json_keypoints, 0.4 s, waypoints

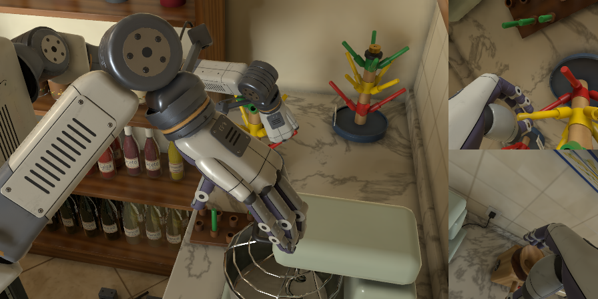R 619 -88 555, 0 0 -100, 100 0 0, 96, tips 15 -12 123, 21 106 124, 4 106 125, -13 107 122, -28 104 102. L 496 527 222, -13 81 -57, -57 41 71, 4, tips 14 -36 124, 24 -55 125, 5 -56 126, -10 -43 56, -22 -42 51. Base. Camera 740 -460 969, -28 72 -63, 93 36 -1
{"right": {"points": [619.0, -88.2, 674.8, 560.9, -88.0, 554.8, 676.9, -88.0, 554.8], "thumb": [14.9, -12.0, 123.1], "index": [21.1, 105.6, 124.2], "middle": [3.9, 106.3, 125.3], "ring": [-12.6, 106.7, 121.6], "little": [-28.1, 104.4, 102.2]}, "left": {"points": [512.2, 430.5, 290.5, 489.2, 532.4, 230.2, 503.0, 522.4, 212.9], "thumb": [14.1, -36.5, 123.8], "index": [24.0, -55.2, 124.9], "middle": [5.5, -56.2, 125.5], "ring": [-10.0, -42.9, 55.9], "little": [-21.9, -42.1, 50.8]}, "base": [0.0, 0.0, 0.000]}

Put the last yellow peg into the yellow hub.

{"right": {"points": [618.9, -86.5, 675.1, 560.8, -86.5, 555.1, 676.8, -86.5, 555.1]}, "left": {"points": [514.5, 430.8, 292.6, 492.2, 531.7, 230.8, 503.5, 523.5, 216.5], "thumb": [16.9, -54.9, 116.8], "index": [22.2, -47.4, 122.1], "middle": [5.4, -46.6, 121.0], "ring": [-10.2, -42.6, 55.9], "little": [-21.3, -41.4, 51.2]}, "base": [-0.1, 0.1, 0.001]}
